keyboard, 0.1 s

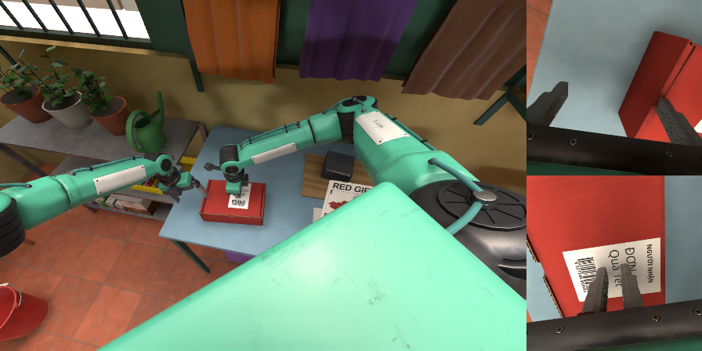R -95 700 420, 1 100 3, 7 -3 100, 16. L -284 717 413, 25 97 -1, 97 -25 9, 110. Base. Head -30 54. Camera 791, 0 81 58, 100 0 0

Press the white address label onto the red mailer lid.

R> z34
